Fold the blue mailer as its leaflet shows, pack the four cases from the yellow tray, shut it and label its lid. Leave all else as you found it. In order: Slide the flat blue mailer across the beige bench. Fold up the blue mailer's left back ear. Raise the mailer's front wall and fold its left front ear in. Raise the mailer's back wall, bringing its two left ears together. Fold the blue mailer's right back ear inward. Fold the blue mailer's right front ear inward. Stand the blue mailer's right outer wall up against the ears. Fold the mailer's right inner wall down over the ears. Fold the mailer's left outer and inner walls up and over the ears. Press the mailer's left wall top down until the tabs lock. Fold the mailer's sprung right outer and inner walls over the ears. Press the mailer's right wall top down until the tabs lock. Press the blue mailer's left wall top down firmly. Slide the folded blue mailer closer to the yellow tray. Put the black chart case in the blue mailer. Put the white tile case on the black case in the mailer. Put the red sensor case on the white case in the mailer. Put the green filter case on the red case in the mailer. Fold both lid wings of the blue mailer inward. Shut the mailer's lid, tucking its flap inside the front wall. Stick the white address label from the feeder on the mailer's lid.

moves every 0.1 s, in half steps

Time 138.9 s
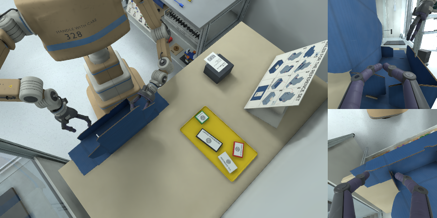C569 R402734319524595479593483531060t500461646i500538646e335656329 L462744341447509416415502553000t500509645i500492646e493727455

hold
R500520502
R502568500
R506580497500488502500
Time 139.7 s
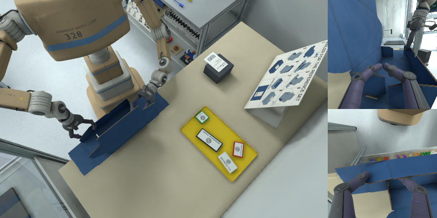C569 R405748317524596486580489558060t500461646i500538646e339663329 L462744341447508415415502553000t500509645i500493646e493727455

R541498495489424505500e534486502
R549496508488436503500e544490501
R556494523486460502500
R560492535487484505500t500501499
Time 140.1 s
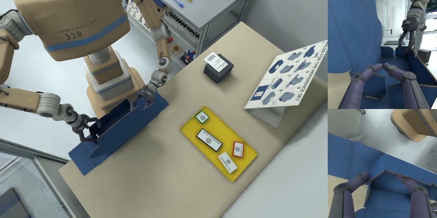C569 R416748317526596490541498591060t500460646i500538646e348661329 L462744341447508415415502553000t500509645i500493646e493727455

R559490545492510501500
R548490552496528500500t500502499
R532490554502538498500t500502500
R520492551506542497500
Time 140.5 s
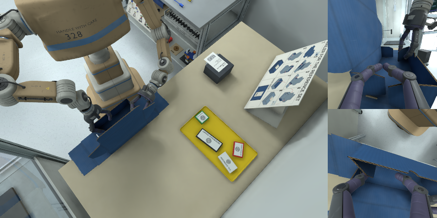C569 R427746328523596484556501583060t500461646i500538646e361661332 L462744341447508415415502553000t500509645i500493646e493727455

R507494545508540497500t500502500
R500496534508534499500
R498496516
hold
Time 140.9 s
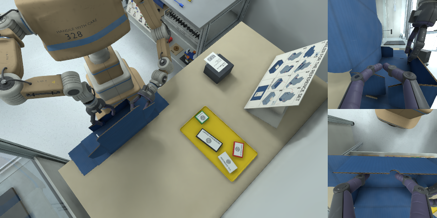C569 R428746334520596483573496568059t500462646i500538646e365662333 L462744341447508415415502553000t500509645i500493646e493727455

hold
R499490490496496500500
R500472468488486497500
R490446450488492480500
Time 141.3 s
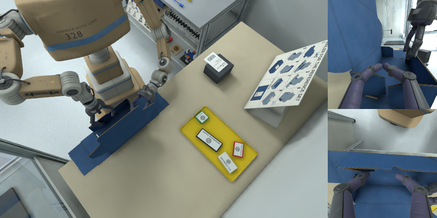C569 R428743331522596481569498572059t500462646i500538646e364660332 L462744341447508415415502553000t500509645i500493646e493727455

R466414448498520449500e354480475
R456414461507534442500t500499500e341494485
R472452483506522468500
hold
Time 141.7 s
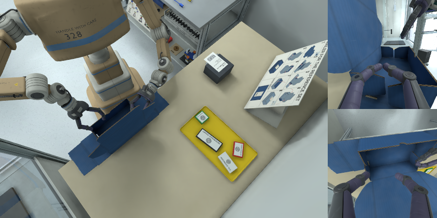C569 R422729322546585476576476561059t500462646i500538646e338658329 L462744341447509415415502553000t500509645i500492646e493727455

hold
R502498502
hold
hold
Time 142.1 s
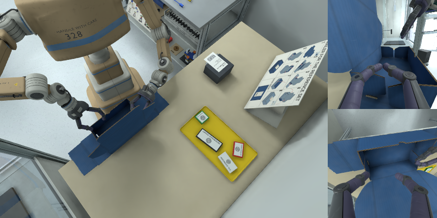C569 R422728322547585476576475560059t500462646i500538646e338658329 L462744341447508415415502553000t500509645i500493646e493727455

R477508505513518471500t500505500i500495500 L496510498
R453516507527536443500 L495512493500498500500
R437518507530544431500t500505500i500495500 L489512493
R441516507530544431500t500502500i500496500 L491512495
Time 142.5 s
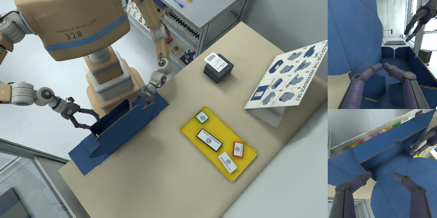C569 R417731323564573477575448541052t500466646i500534646e313671335 L461744340448508415415503553000t500509645i500493646e492727454

R445516508530544433500t500511498i500483496 L493512495
R445516508530544431500t500504500i500493499 L495514495
R441518505530546431500t500499501i500502501 L495514495
R441518503530548431500e479556542 L495514495
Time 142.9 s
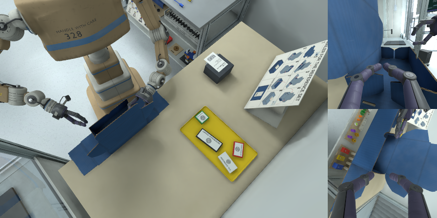C569 R405734324584543466546411502034t500473645i500524645e294682350 L460744338448508415415502553002t500510646i500491646e491727452

R443520505530548431500 L496514498
R445524506530548431500
R451530504536546432500 Lt500499500i500503499
R457538503544544435500 Lt500498500i500504499
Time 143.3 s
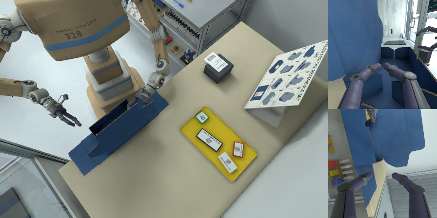C569 R392739324580510441487406467045t500469646i500531647e295698358 L459744337448509415415502553004t500510646i500490647e491727452

R468550496556540438500 Lt500498499
R479562487565534441500
R488574478571526446500 Lt500499500i500502499
R493580473577518449500
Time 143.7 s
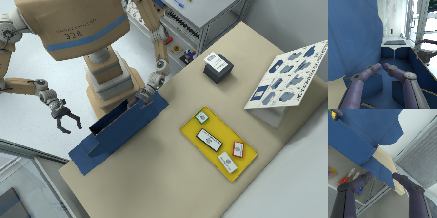C569 R386753320567511427442446439045t500469646i500531647e301710365 L459744337448509415415502553002t500509645i500491646e491727451

R495580471578514451500
R504574466574514456500 Li500501500
R531540441552510472500 Lt500500499
R553498424517504490500
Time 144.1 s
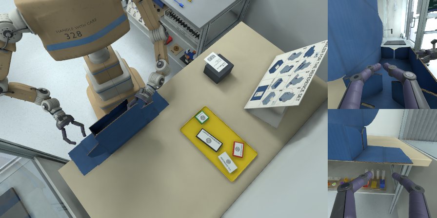C569 R389768311566526430427500431045t500469646i500531647e304711363 L459744337448509415415502553003t500510646i500490646e491727451

R540468448477500507500
R516454482445496522500 Lt500498500i500504499
R510448501430492528500e528520503 Lt500495499i500508497
R518448502426490530500t500499500e532518498 Lt500493498i500511496
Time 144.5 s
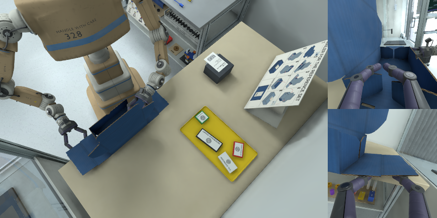C569 R394760304566510426431469434045t500469646i500531647e311715361 L459744337448509415415502553001t500509645i500491646e491727452

R530452504430486534500e529510491 L500514502t500496499i500508497
R538456504433486538500e522500484 Lt500499500i500503499
R544460505439486543500t500499500e517490478 L500512502496500498500i500501499
R547466508444488546500e515484472 L500510502495500495500t500501500
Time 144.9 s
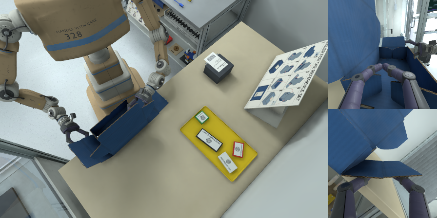C569 R401751304573494431450428453045t500469646i500531647e315715358 L459744337448509415415502553000t500508645i500494645e491727451

R547474510446486546500t500498500e516480470 L502508502493498493500i500499500
R549482510448482546500e514476467 L502508504491498493500
R549488508448480548500e512470463 Lt500501500
R545492509450478550500
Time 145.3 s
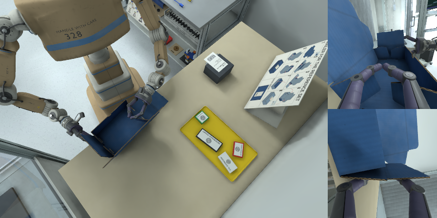C569 R413747306583496444489401489047t500468646i500531647e318710351 L459744337449508415415508552000t500508645i500492646e491728452

R531494510456474549500i500499499
R517494508462472546500t500501500
R511496509466468548500 Li500501500
R514500514469466555500 Lt500499500
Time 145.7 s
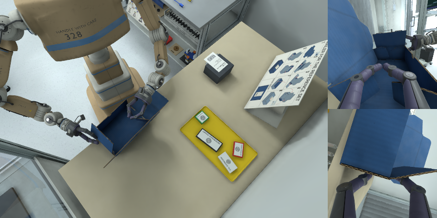C569 R418746307591513461522405522047t500468646i500532646e316698343 L459744337448508415415507552000t500509645i500492646e491728452

R516502514471468561500e499414460 Li500502500
R514506514473472557500i500497500e512422463 Lt500502501i500498501
R509504511484482536500i500497501e511454479 Li500497501
R503506508i500496501
